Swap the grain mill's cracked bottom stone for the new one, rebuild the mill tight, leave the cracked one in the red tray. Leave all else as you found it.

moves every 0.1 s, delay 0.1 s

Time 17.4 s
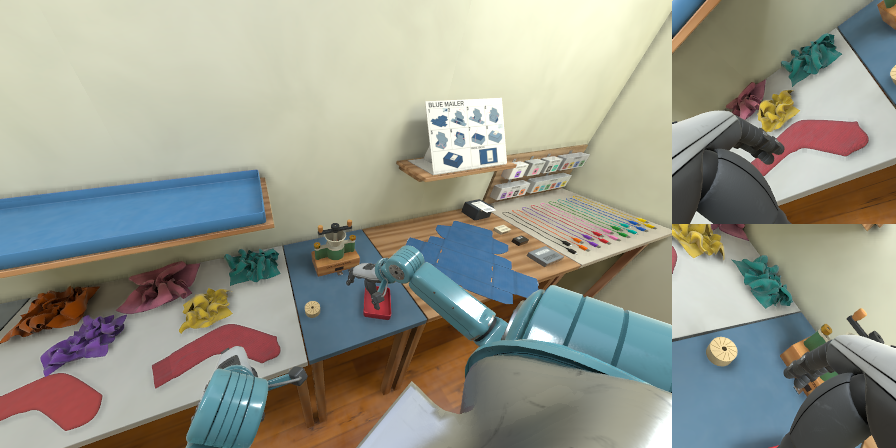C534 R521639362500600500437500578096t515488623i521606624m504606625e586601292 L456627297500600500563500422096t515512623i521394624m504394625e447613218 E461535

hold
R500502500 L500502500e489500504
R500507500e505502504 L500507500e475501508
R500513500e508505506 L499513500e478508507
R500517500e508509506 L499517500e491515504
R500518500e506512505 L501517500e499518502
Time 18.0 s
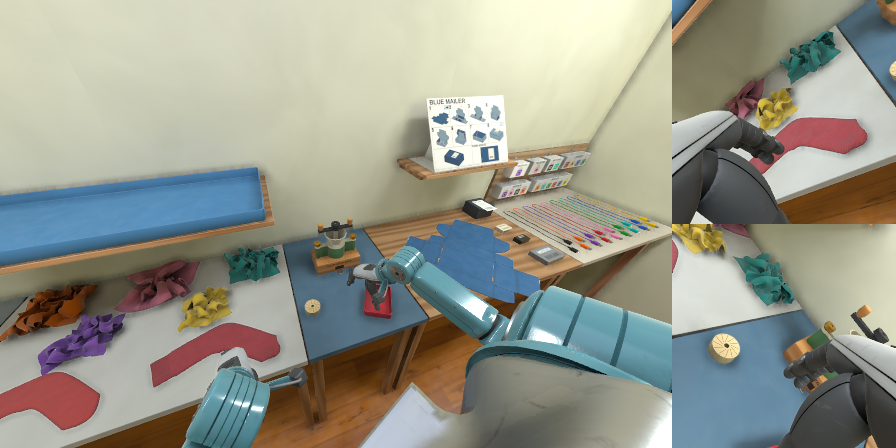C534 R522639361500600500438500578096t515488623i521606624m504606625e589599293 L457628297500600500563500422096t515512623i521394624m504394625e441611219 E461535

R500515500e506509505 L501514500e500516501
R500509500e505504504 L500509500e500511501
Re504499504
hold
hold
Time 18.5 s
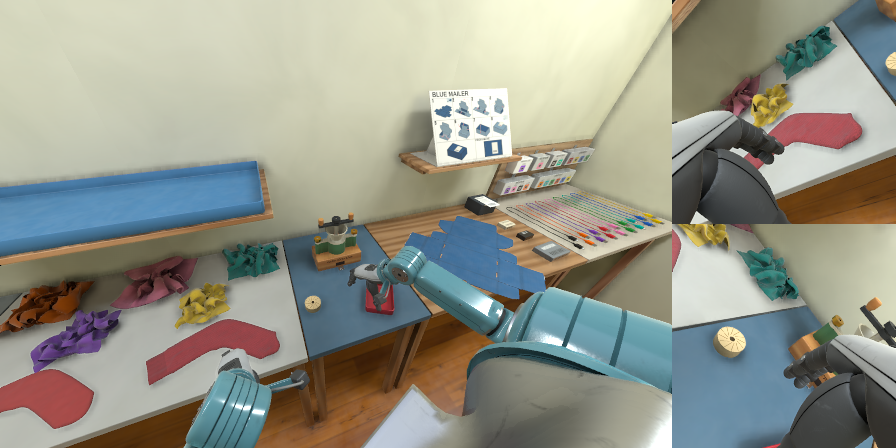C534 R522639361500600500437500578096t515488623i521606624m504606625e591596294 L457627296500600500562500422096t515512623i521394624m504394625e441611219 E461535

L500501500
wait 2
B501497497
B504490489
B508482479
B511473469
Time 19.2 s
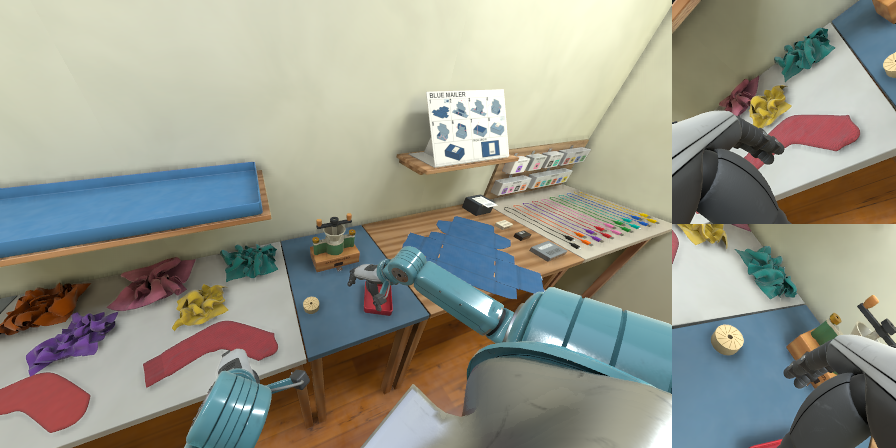C534 R522639361500600500437500578096t515488623i521606624m504606625e593596295 L458627296500600500562500422096t515512623i521394624m504394625e442611222 E461535

B514465460
B517457452
B519451445
B520446440
B522442435
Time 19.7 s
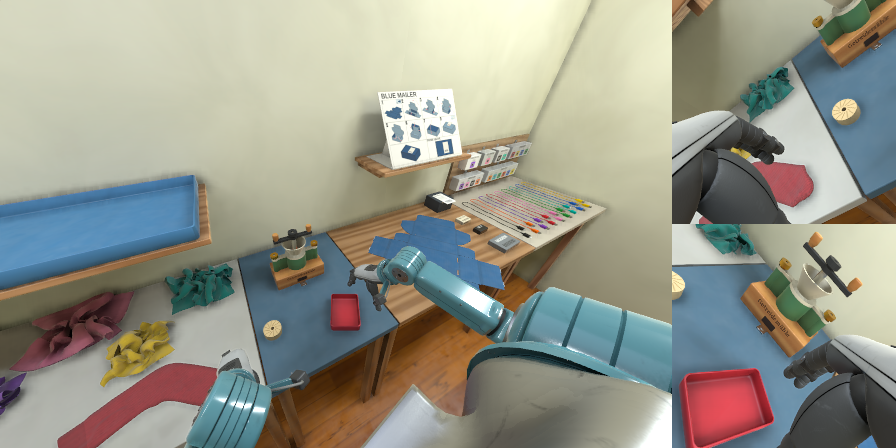C534 R522639361500600500437500578096t515488623i521606624m504606625e595596295 L457627296500600500562500422096t515512623i521394624m504394625e443611224 E461535

B523439431
B523437429
B523436429
B523437430
B522440432
